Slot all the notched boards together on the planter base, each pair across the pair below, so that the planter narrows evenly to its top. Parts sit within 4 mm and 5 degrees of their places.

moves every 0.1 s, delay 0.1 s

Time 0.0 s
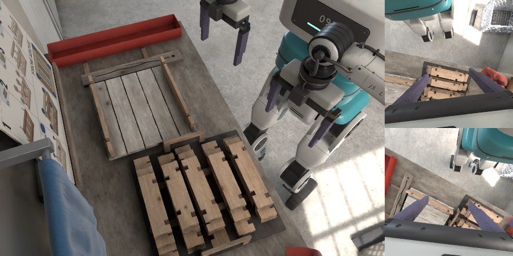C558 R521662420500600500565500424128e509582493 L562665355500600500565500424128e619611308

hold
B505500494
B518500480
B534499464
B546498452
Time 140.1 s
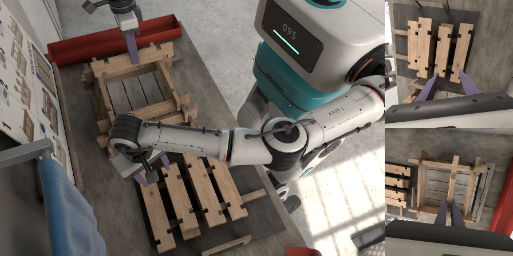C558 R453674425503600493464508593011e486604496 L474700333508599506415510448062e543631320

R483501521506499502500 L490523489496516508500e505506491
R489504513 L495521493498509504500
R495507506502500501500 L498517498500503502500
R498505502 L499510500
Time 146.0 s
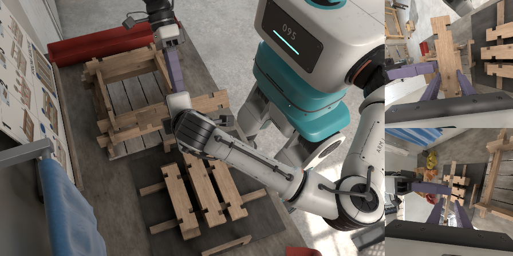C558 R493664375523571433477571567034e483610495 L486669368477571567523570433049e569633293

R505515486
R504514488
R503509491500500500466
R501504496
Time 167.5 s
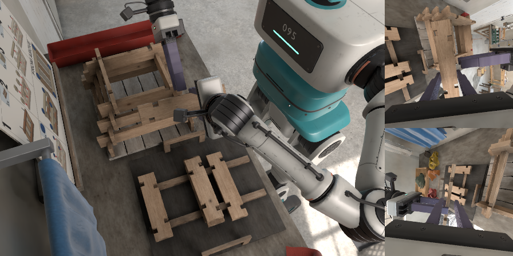C558 R493656376523571433476571567034e484607495 L502663374477570567477429567049e578636289

R505516485500500501466
R503509492
R501503497
hold
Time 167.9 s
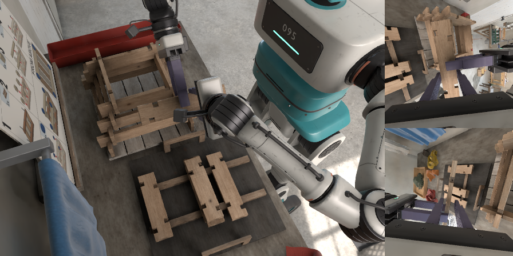C558 R494663370523571434476570567034e482606489 L502663373477570567477429567049e578636289

hold
hold
L500499499500500500523
hold
R500500501500500500500
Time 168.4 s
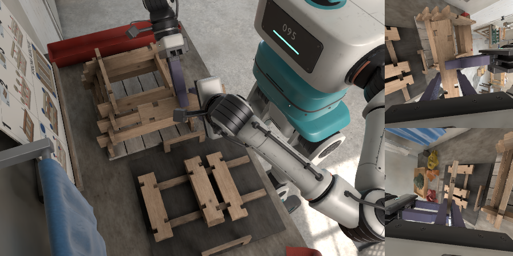C558 R495663369523571433476571567011e482606489 L502663374477570567477429567049e578636289

hold
hold
hold
hold
L502495495
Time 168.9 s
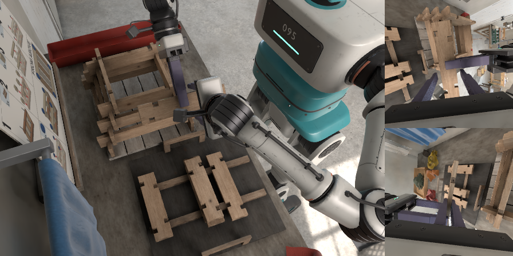C558 R495663370523571433476570567011e482606489 L502663373477570567477429567072e578636289

R499500501 L504490490499499499490
R498500505502496501500 L506489484498496499500
R497500511505491502500 L507494481496492499500
R496499517509486504500 L507507483494486497500
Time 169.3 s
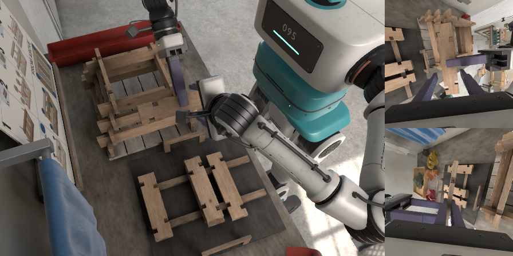C558 R494663371525573436473569567011e481607489 L504659368475572564474431567072e583633287

R495498521511481506500 L507519487492481495500
R493498525512478507500 L506525489490478494500
R492499527512477508500 L507526488490477493500
R490498528511476510500e500488485 L508526488491477492500e501488500
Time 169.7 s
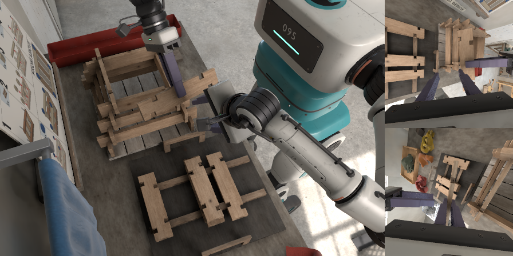C558 R491662381533584457448554566011e480605483 L507667362464581546450442564062e587630285

R489497528510476511500 L509526488492477492500
R489497528510476512500 L509526489493477491500
R488498527509476512500 L510526489493477490500
R487499527507476512500 L510526488494477489500
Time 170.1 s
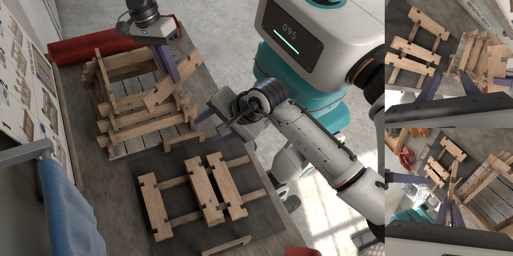C558 R487661393529594482419535548011e481601479 L511679357463590523423457547062e584627286

R487499527505475512500 L511525489495477489500
R487500527503474511500 L511525490496477489500
R486501527502474510500e504498512 L512525490497477489500
R486501527501474509500 L512525491498477488500
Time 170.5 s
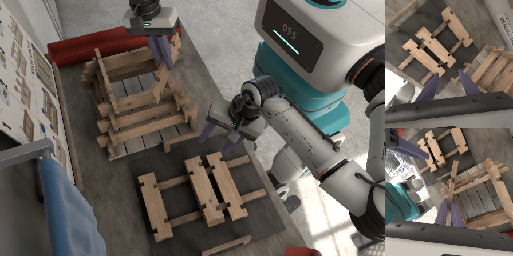C558 R482661403518598495404519519011e481600480 L515688353472596507407471524062e579627288

R487501526500474509500 L512525492499477488500e488505505
R487501524500475508500 L512525492500478489500e492505504
R488502522499477507500 L512524492501479489500
R492509515499484505500 L511522494502481490500
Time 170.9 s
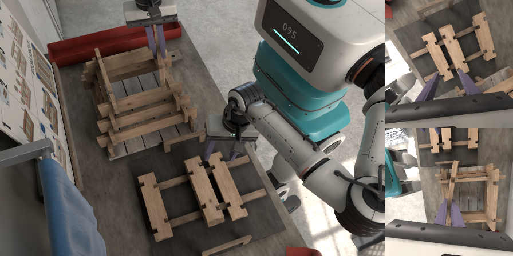C558 R476662415505600500402505481011e483601488 L520699349488599499401488491062e574629291

R496516508499491503500 L508519496502485493500
R498519503500496501500 L505517497501491496500
R499516501 L502514498500496498500
R500509500 L501508500
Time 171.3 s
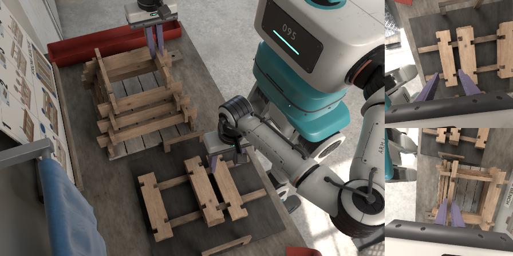C558 R473668419500600500407500464011e484606494 L524708347500600500405500468062e573634291

hold
hold
hold
hold
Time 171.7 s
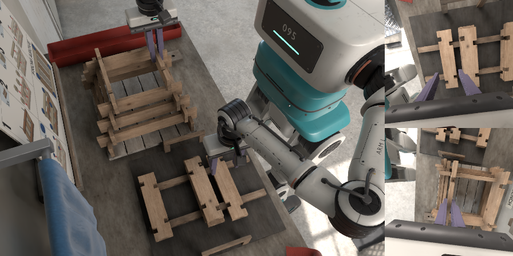C558 R473670419500600500407500464011e483607494 L524710347500600499405500468062e573635291

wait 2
R500504500500499500500 L498507500
R500509501 L497514499501500500500
R500513501 L498520500
R500514500 L500521500
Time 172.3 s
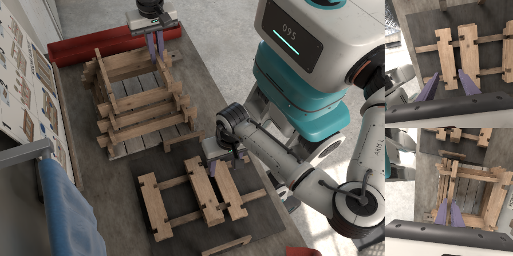C558 R473673419500600500407500464011e483607494 L523714347501600500405501468062e573637292

R500515500 L500520500500500501500
R500513500e500500501 L500516500
R500508500e500499500 L500509500
hold
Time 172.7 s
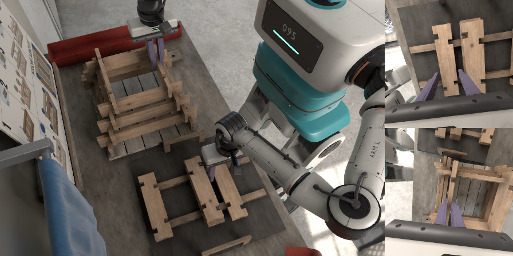C558 R473678419500600500407500464011e483609494 L523722347500600500405500468062e573641292

L500501500
hold
R500502500500500500523 L500500500500500500460
L500500500500500500460
L500500500500500500460
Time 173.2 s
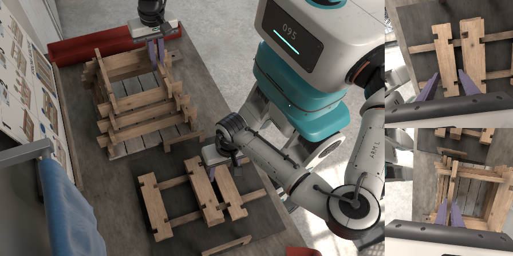C558 R473678419500600500407500464011e483609494 L523722347500600500405500468062e573641292

hold
hold
L500500500500500500490
R501497500 L500498500500500500490
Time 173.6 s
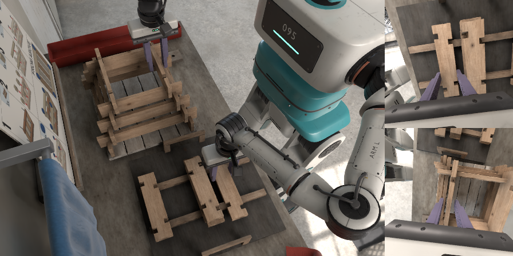C558 R473679419500600500407500464034e483609494 L523722347500600500405500468049e573642292

R501488500 L500489500500500500490
R500478499 L500478500
R501469497500503498500 L499465500
R504465494501508496500 L498457501499502500500e499477498
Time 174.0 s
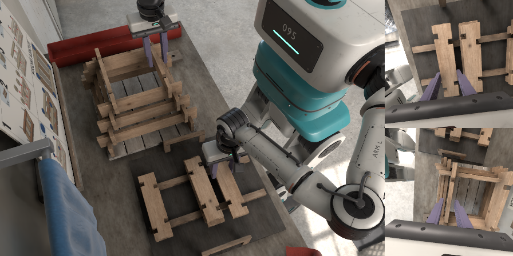C558 R474670419501600500406501465034e483606493 L523713347499600500405500468049e573637291

R508476488502516493500 L494459505498511505500e497475500
R512489482503522490500 L489466509498520509500
R513496480502525487500 L486472511499524511500
R512496479500525487500e497496486 L485475512499525513500
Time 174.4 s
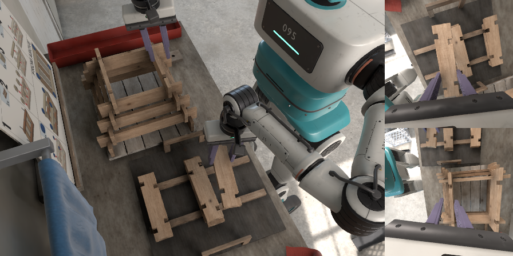C558 R477663413513599501401513490034e482603487 L520699350490600499401490488049e573630291

R512496479499525488500 L486477513500525513500
R513495478498525488500 L486477514502525513500
R512496477497525488500 L485477515504526513500
R511495477495525489500 L486476515505526512500
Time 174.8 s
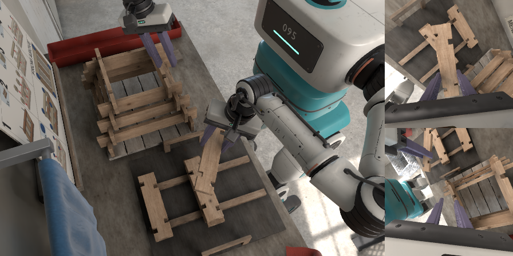C558 R483661402532594489411533531034e481603482 L513688356470595510410468529049e577627289

R511494476494525489500 L487476516505525512500
R511495476493525489500 L487476517506525512500
R509495476492525490500e503504515 L488476516508526511500
R509494476492525491500e505502517 L489476516509526510500
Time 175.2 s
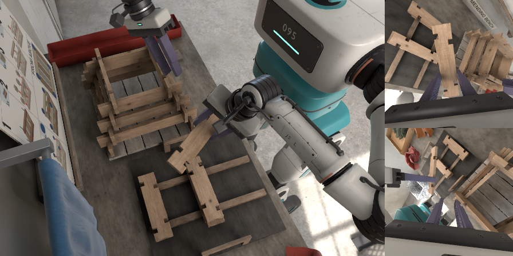C558 R488659392538586467434550556034e481605487 L507677364463587532434451556049e582629287

R508494475491525492500 L490476517510525509500
R507494476490525492500 L491476517510525508500
R505494479490522494500 L492478515510523507500
R505495482491519496500 L494481513509520506500e491508504
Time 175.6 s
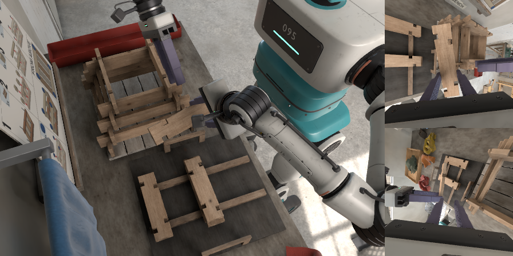C558 R491657383532577445461563567034e483606492 L503668370468577555460437566049e582633287

R504496487493514497500 L496487509506514504500
R502497492495509498500 L498491506504509502500
R500499496 L499496503502505501500
hold
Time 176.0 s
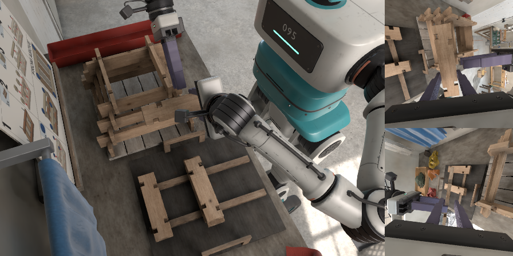C558 R492655378523571433476571567034e485607497 L502663373476571567476429566049e579635288

R500500499500500500500
R500500500
R500502499
R503509492
R505516484
